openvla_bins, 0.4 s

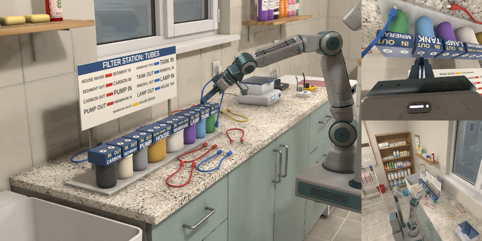R 101 -89 2034, -71 62 32, -19 26 -95, 13. Base. Camera 1523, -2 -96 -26

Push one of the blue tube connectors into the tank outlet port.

128 141 131 128 128 128 0 128 128 128
